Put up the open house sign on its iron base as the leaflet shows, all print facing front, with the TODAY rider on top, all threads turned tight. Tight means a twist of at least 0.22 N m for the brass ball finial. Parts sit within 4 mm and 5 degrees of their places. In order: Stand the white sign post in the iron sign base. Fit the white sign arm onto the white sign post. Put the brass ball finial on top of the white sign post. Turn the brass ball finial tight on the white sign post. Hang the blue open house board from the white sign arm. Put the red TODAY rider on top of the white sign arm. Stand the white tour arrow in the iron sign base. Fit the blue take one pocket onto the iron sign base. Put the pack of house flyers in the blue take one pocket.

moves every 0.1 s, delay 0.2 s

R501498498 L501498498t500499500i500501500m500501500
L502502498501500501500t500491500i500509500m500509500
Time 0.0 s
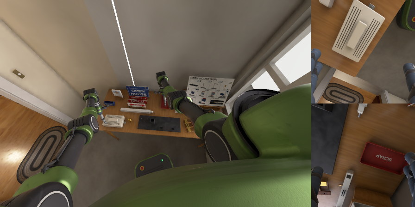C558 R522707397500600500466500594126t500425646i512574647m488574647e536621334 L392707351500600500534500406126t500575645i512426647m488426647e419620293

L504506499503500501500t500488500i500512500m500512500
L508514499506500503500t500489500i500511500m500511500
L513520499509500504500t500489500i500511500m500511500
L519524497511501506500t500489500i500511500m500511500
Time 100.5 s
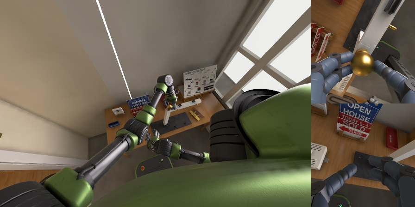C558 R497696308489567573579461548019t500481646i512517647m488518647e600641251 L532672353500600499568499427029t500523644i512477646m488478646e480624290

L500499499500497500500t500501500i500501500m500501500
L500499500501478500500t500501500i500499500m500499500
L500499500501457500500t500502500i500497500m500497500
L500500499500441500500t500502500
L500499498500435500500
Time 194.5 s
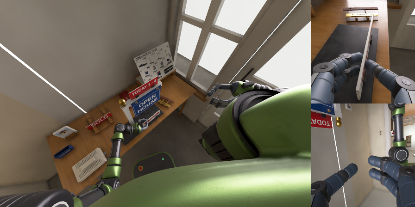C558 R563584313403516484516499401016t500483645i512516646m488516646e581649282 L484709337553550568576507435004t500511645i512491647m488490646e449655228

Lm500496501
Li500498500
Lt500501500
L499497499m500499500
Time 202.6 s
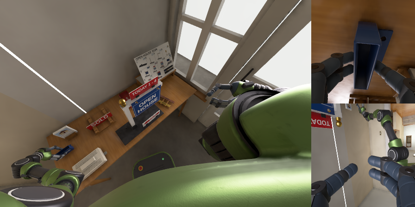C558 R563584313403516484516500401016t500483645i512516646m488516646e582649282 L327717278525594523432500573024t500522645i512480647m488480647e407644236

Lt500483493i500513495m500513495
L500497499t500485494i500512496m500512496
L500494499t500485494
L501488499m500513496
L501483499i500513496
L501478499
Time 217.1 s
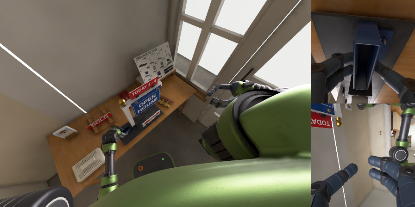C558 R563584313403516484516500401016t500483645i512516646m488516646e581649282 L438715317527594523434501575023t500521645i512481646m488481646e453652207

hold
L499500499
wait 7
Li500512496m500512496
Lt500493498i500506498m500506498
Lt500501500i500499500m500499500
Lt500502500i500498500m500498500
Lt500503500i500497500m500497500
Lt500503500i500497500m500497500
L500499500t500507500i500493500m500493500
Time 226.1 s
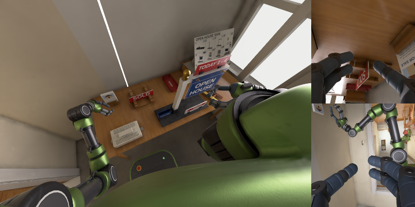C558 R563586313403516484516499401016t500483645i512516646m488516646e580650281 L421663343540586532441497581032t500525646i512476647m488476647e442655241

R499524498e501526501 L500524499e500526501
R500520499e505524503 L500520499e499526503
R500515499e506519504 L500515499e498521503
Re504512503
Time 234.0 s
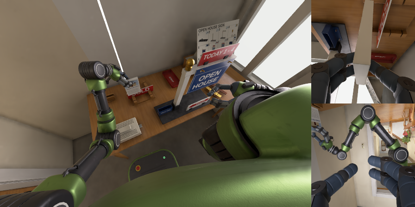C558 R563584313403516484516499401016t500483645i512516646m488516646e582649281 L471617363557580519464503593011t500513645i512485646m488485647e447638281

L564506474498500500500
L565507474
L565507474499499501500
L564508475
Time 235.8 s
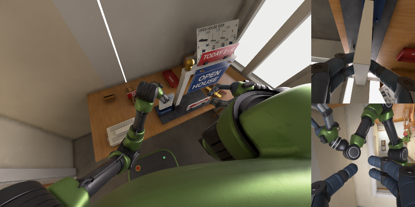C558 R563584313403516484516499401016t500483645i512516646m488516646e581649282 L521628344555582517462506593011t500513645i512485646m488485647e469644265

L499506497
L499506498
L500506498
L500506499
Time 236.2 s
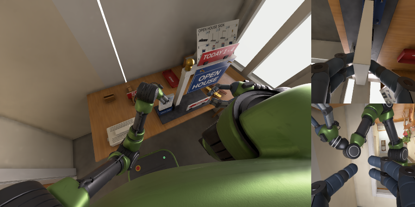C558 R563584313403516484516499401016t500483645i512516646m488516646e581649282 L521630344554582517463505593011t500513645i512485646m488485647e468645264

L500506499
L499506499
L499506499
L499506499
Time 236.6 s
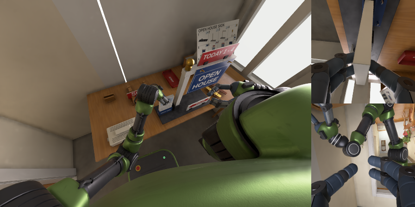C558 R563584313403516484516499401016t500483645i512516646m488516646e581649282 L521633344554582517463505593011t500513645i512485646m488485647e467646263

L499506499
L499506498t500483493i500516493m500517493
L499506498
L499506498
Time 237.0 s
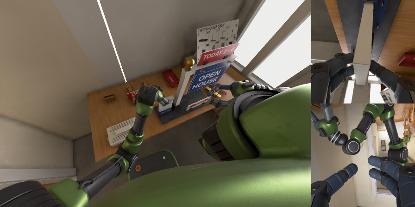C558 R563584313403516484516499401016t500483645i512516646m488516646e581649282 L521635344554582517463505593011t500513645i512485646m488485647e467647261

L500506499
L500506499
L500506499
L499506499
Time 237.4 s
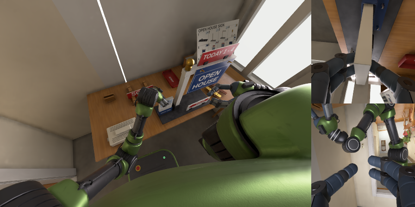C558 R563584313403516484516499401016t500483645i512516646m488516646e581649282 L521638344554582517463505593011t500514645i512485646m488485647e466647260

L499506499
L499506499
L499506498
L499506498
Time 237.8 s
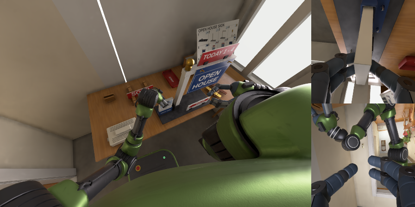C558 R563584313403516484516499401016t500483645i512516646m488516646e581649282 L521640344554582517463505593011t500514645i512485646m488485647e465648259

L500506498
L500505499
L500505499
L499506499
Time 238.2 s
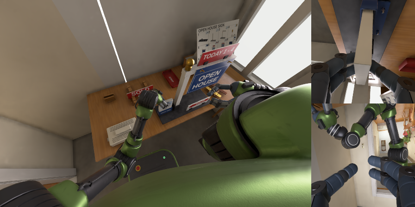C558 R563584313403516484516499401016t500483645i512516646m488516646e581649282 L521643343554582517463505593011t500514645i512485646m488485647e465649257

L499506499
L499504499
hold
L499499499
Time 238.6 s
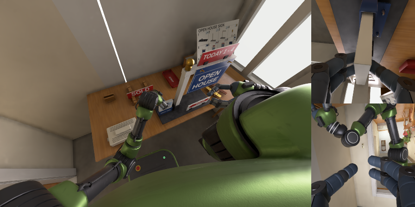C558 R563584313403516484516499401016t500483645i512516646m488516646e581649282 L521645344554582517463505593011t500514645i512485646m488485647e464649256

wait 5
Lt500486494i500514494m500514494
Lt500494498i500506498m500506498
Lt500501500i500499500m500499500
Lt500502500i500498500m500498500
Lt500503500i500497500m500497500
L500500499t500503500i500496500m500496500
Lt500508500i500493500m500493500
Li500495500m500495500
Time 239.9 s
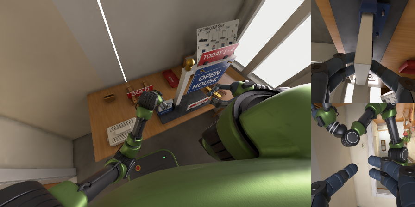C558 R563584313403516484516499401016t500483645i512516646m488516646e581649282 L521645344554582517463505593017t500517645i512482647m488483647e464649256

Lt500505500
hold
hold
L499497499
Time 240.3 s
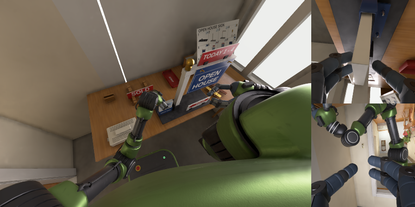C558 R563584313403516484516499401016t500483645i512516646m488516646e581649282 L521645344554582517463505593030t500524646i512477647m488477647e464649256

L499495499
L500490499
L500484499
L499474498
L497465498t500502500i500498500m500498500
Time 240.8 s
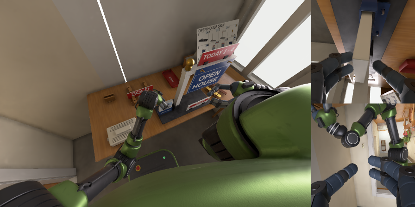C558 R563584313403516484516499401016t500483645i512516646m488516646e581649282 L521642344554582517463505593030t500524646i512477647m488477647e465648258

L494456496t500511500i500489500m500489500
L491450495t500515500i500485500m500485500
L488450494
L487453493
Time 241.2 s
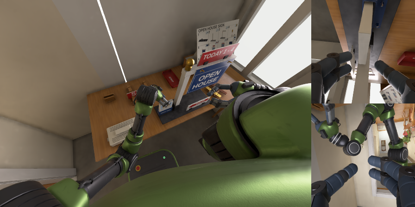C558 R563584313403516484516499401016t500483645i512516646m488516646e581649282 L519629343554582517463505593047t500533646i512469647m488469647e468645265

L489462494
L491472495i500499500
L495483496
hold
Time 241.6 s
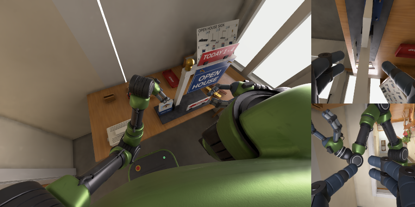C558 R563584313403516484516499401016t500483645i512516646m488516646e581649282 L516615341554582517463505593060t500539646i512462647m488462647e471640272

hold
hold
hold
L499500499
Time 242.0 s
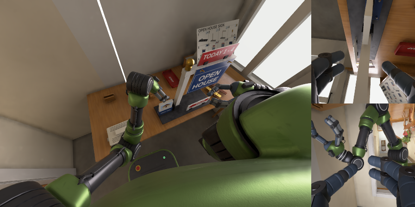C558 R563584313403516484516499401016t500483645i512516646m488516646e581649282 L515613341554582517463505593060t500539646i512462647m488462647e471639274

hold
hold
hold
hold
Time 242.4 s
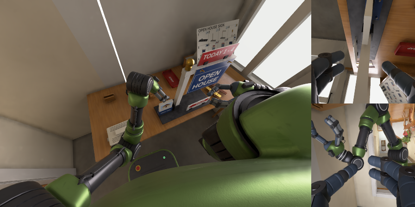C558 R563584313403516484516499401016t500483645i512516646m488516646e581649282 L515613341554582517463505593060t500539646i512462647m488462647e471640274

hold
hold
hold
hold
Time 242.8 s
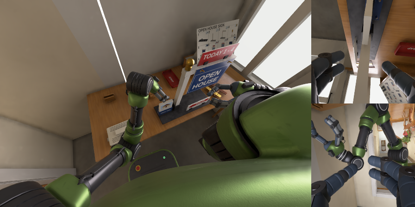C558 R563584313403516484516499401016t500483645i512516646m488516646e581649282 L515613341554582517463505593060t500539646i512462647m488462647e471640274

done
